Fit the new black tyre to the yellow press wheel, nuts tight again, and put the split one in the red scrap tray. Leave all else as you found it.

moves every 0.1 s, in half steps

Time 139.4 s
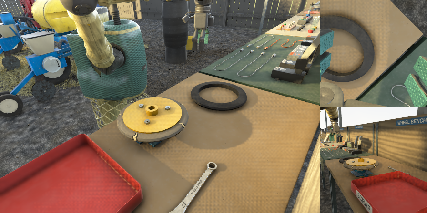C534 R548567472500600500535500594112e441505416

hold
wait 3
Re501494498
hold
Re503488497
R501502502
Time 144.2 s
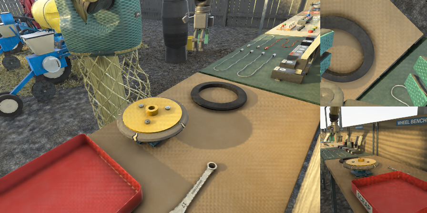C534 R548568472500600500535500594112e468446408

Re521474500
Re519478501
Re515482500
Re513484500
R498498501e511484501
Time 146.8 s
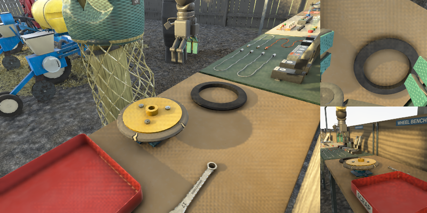C534 R523567436500600500560500580112e441436396

B518499422
B518499421
B518499422
B518499425
B516499430
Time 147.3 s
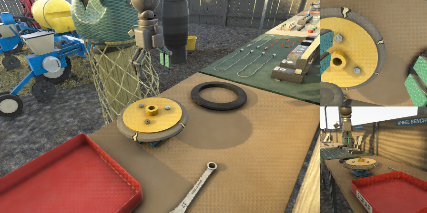C534 R490567408500600500580500560112e399436393

B515499436
B513499444
B511499453
R502500501 B508499464
R505500503 B506500475
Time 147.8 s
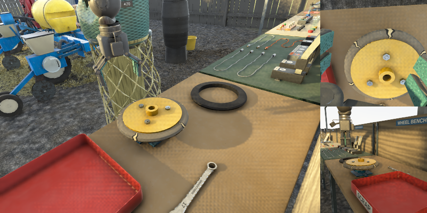C534 R465567396500600500590500544112e370436398

B503500487
R505498503
hold
hold
hold
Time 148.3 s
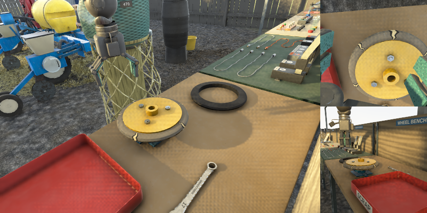C534 R463567395500600500590500543112e368436399

hold
R502500499
R508500500500506500500e505506496
R520500496500514500500e508514491
R533502492498522501500e519522486
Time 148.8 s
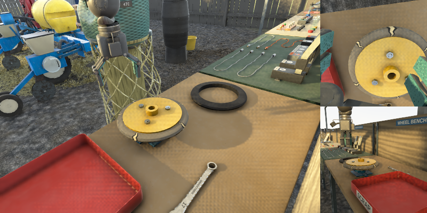C534 R466567395500600500593500536112e369437398

R543504489498530501500e526530482
R553504488500538500500e529536479
R557504489500544500500e530542476
R558502491500544500500e530546476
R556502491499542498500e527546479
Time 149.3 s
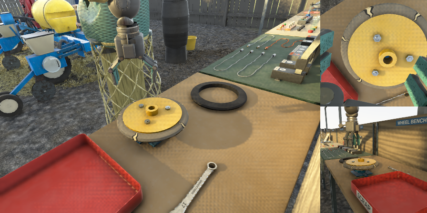C534 R481568392499600500600501500112e377447392

R552502493499540498500e524542482
R543502496499534498500e519536486
R533500498499526498500e514528490
R519500501500516500500e508518493
R508500500
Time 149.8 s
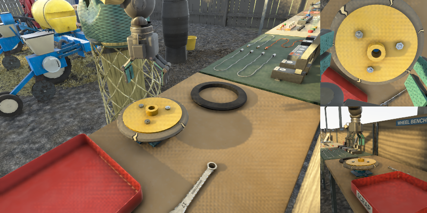C534 R489568391500600500597500475112e382456389

hold
hold
R520518496500518500471
R541538492500538500460
R560556490500552500460e567528488
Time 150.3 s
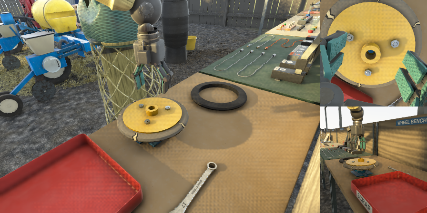C534 R495574389500600500591500458072e388457387

R561560488500556500460e572536489
R549548489499546498460e558530493
R534532494498532499469e539518497
R518514499498516499500
R507504502
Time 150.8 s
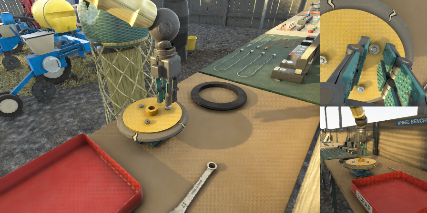C534 R505584387500600500573500432024e402464386

hold
hold
hold
hold
R502516499
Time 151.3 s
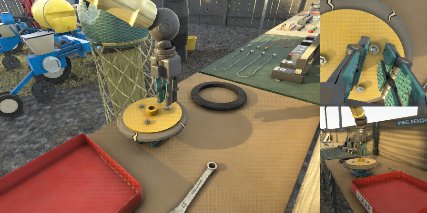C534 R505584387500600500573500432024e402464386

R500530500
R500532500
R500524500
R501516502
hold
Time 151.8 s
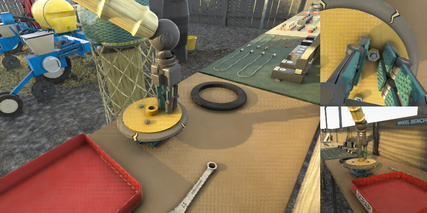C534 R505591387500600500573500432024e404467385

R501502502
R500500500500500500476
hold
hold
hold
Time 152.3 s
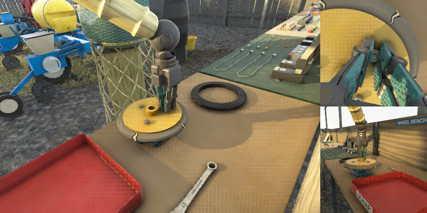C534 R505591387500600500573500432013e404467385

hold
hold
R501498502500458500500e491512497
R501498502500414500500
R500498500502396499500e493510498
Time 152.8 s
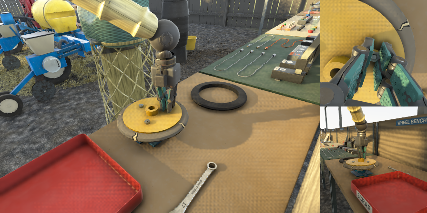C534 R505591387500600500594500467012e403468385

R500498500502396499500e489516497
R500498500500396500500e489516497
R500498500500396500500
R500498500500398500500e498508499
R501498502500396500500e493512498
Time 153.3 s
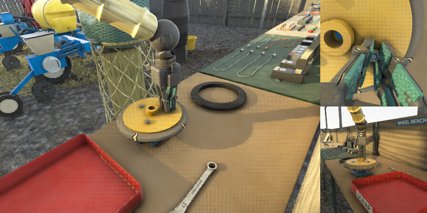C534 R505591387500600500581500559012e402471384

R500498500500396500500
R500498500500396500500e498510499
R500498500501396502500
R500498500501396502500e498510499
R501498502500396500500
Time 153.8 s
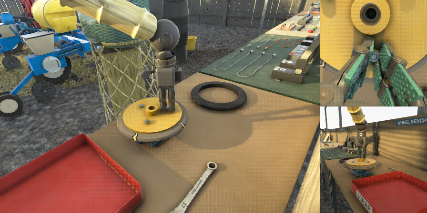C534 R505591387500600500497500600012e400473384

R501498502500396500500e496506499
R501498502500396500500e498510499
R501498502500396500500
R501498502500396500500e496504499
R500498500501396502500e498512499
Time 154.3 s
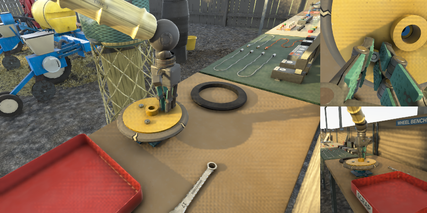C534 R505590387500600500416500554012e399475384

R500498500501396502500
R500498500500398500500e500502500
R501498502500398500500e496506499
R500498500500396500500e496508499
R500498500500396500500
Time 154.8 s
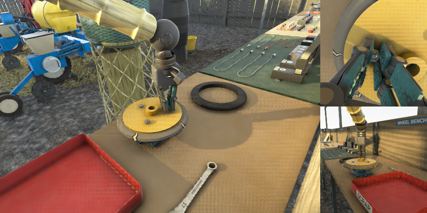C534 R505590387500600500408500461012e398477383

R501498502500396500500e496506499
R501498502501396502500
R501498502501402502500e502506499
R501498502500440500500
R500498500500478500500
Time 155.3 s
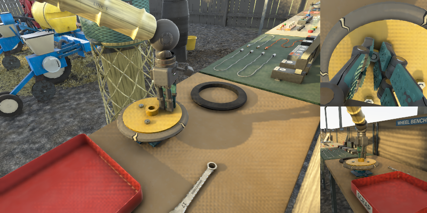C534 R505590387500600500459500409012e398478383

hold
hold
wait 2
R501498502500500500512
hold
hold
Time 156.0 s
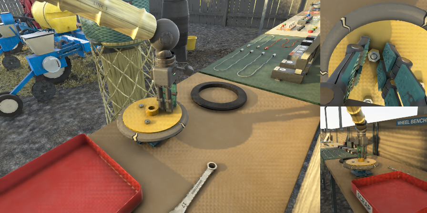C534 R505590387500600500460500408024e398477383

hold
R500502500500524500500
R500502500500564500500e500498500
R500500500500592500500
R500498500500602500500e500500500
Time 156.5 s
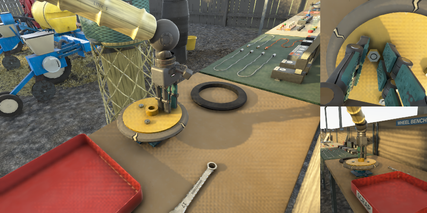C534 R505590387500600500427500432024e398477383

R501498502500604500500
R501500502500602500500e504496501
R500500500500602500500e504496501
R500500500500602500500e500500500
R500498500500602500500
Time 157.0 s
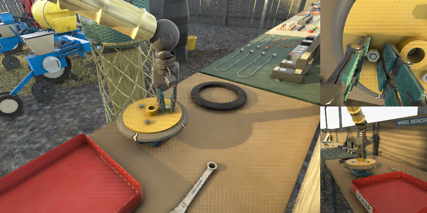C534 R505590387500600500402500521024e399476384

R500498500500602500500e504494501
R502498499500602500500e504496501
R501500502500602500500e504496501
R501500502500602500500e504494501
R500500500500602500500e504494501
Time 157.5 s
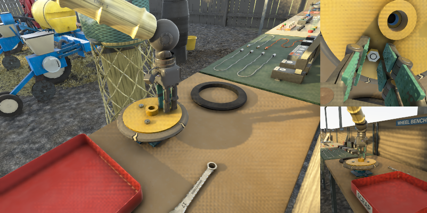C534 R505590387500600500461500592024e399474384

R500500500500602500500e502492501
R501498502500604500500e502492501
R501498502501604502500e504496501
R500500500501602502500
R500500500500602500500e509494502
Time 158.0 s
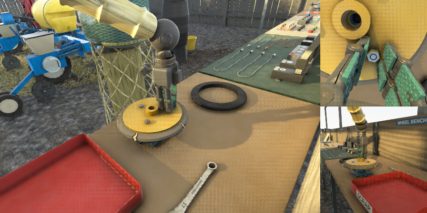C534 R505590387500600500553500585024e401472384

R502498499498602501500e504494501
R501498502500602500500
R501500502500602500500e507488502
R500500500500602500500e502494501
R500500500500602500500e502494501
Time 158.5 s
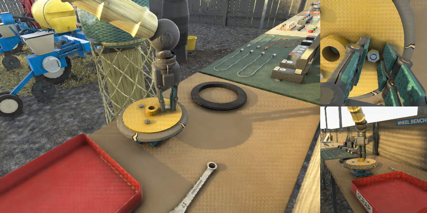C534 R505590387500600500600500506024e402470384

R500500500500602500500e507490502
R500500500500602500500e507490502
R500498500498604501500e507490502
R501498502498590501500
R501500502500552500500
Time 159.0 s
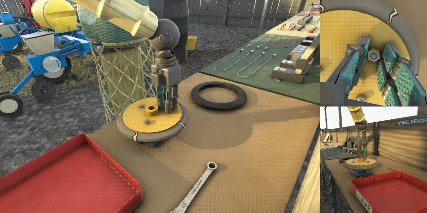C534 R505590387500600500565500424024e404467385

hold
hold
R500500500500500500476
hold
hold
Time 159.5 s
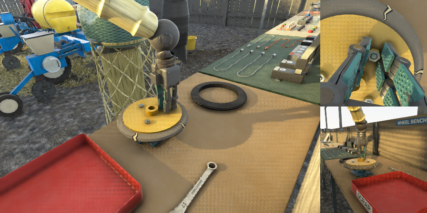C534 R505590387500600500558500419014e404467385

hold
hold
hold
R500498500500486500500
R500498500500448500500e493510498
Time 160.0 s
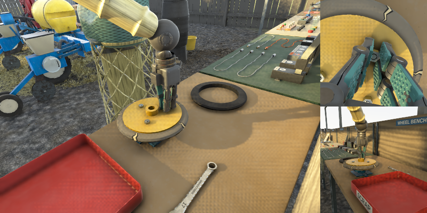C534 R505590387500600500562500421012e404467385

R500498500500414500500e491516497
R500498500500400500500
R500498500500398500500e493510498
R500498500500398500500e489514497
R500498500500398500500e493512498
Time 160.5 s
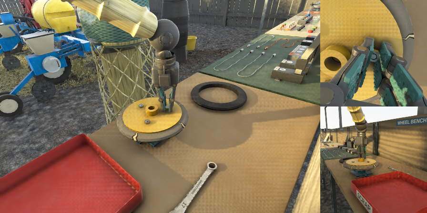C534 R505590387500600500600500498012e402470384

R500498500500398500500e498510499
R500498500501398502500e493512498
R500498500501398502500
R500498500500396500500e496504499
R501498502500396500500e498510499
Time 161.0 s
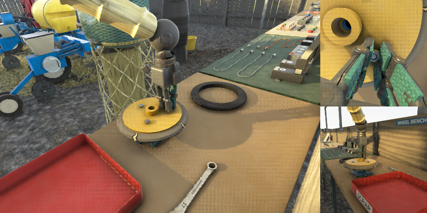C534 R505590387500600500559500581012e401472384

R500498500501398502500
R500498500500398500500e496504499
R501498502500398500500e498510499
R501498502500398500500e498510499
R501498502500396500500e496504499
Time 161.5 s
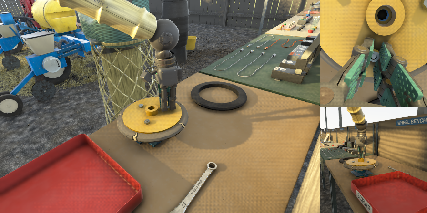C534 R505590387500600500468500595012e400474384

R501498502500398500500e496506499
R501498502500398500500e496506499
R501498502500398500500e496506499
R501498502500398500500
R501498502500396500500e500502500
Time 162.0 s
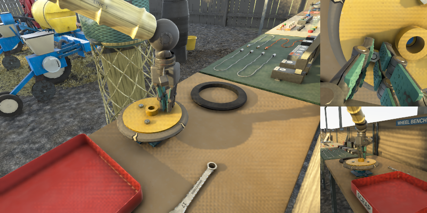C534 R505590387500600500404500529012e399475384

R501498502500396500500e496506499
R501498502500398500500e496506499
R501498502500398500500e496504499
R501498502500398500500e496506499
R501498502500398500500e496506499
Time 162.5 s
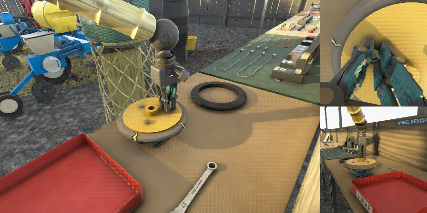C534 R505590387500600500416500445012e398477383

R501498502500402500500
R501498502500436500500e500502500
R501498502500474500500
hold
hold
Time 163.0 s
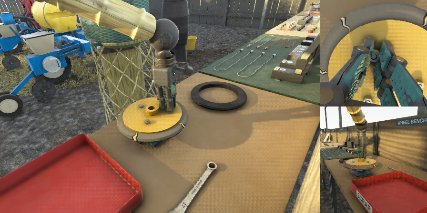C534 R505590387500600500460500408012e398477383

R501498502500502500512
hold
hold
R500500500
R500500500500504500500
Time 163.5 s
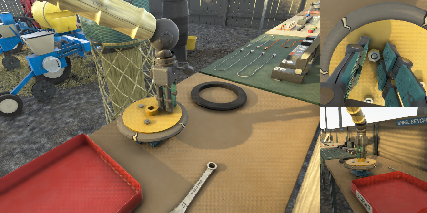C534 R505590388500600500459500409024e398477383

R500500500500538500500e500498500
R500500500500578500500e500498500
R500500500501598502500e506498500
R500500500501602502500e504494501
R502500499498602501500e504494501
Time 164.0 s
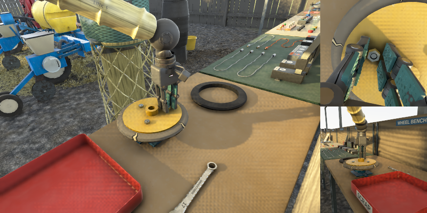C534 R505590387500600500411500454024e398477383

R501500502498602501500e500498500
R501498502500602500500
R500498500500602500500e498494501
R502498499500604500500
R500500500500602500500e504496501
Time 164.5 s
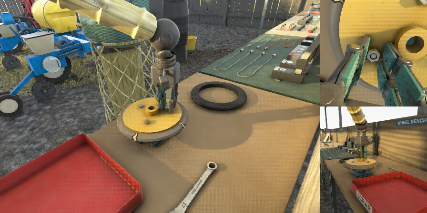C534 R505590387500600500411500546024e399475384

R500498500498602501500e500498500
R501500502498602501500
R501500502500602500500e504494501
R501500502500602500500
R500500500500604500500e502492501
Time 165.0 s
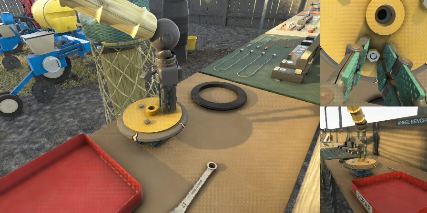C534 R505590387500600500486500599024e400473384

R500498500500604500500e498496501
R500500500500602500500
R500500500500602500500e502490501
R502500501500602500500e504496501
R501498502500602500500e504496501
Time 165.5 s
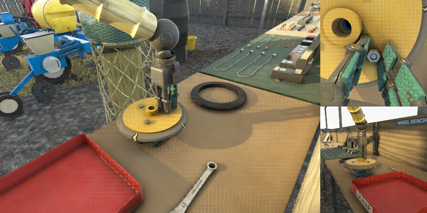C534 R505590387500600500574500568024e401472384

R500498500500602500500e502492501
R500498500500602500500e507490502
R501500502500602500500e507490502
R501500502500602500500e507490502
R500500500500602500500e507492502
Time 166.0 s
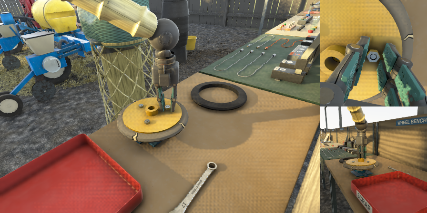C534 R505590388500600500598500479024e402469385

R500498500500602500500e507490502
R500498500500602500500e507490502
R500500500500576500500
R500500500500536500500
hold
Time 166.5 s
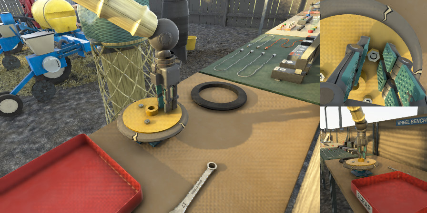C534 R505590387500600500559500419024e404467385

R501500502500500500476
hold
hold
hold
hold
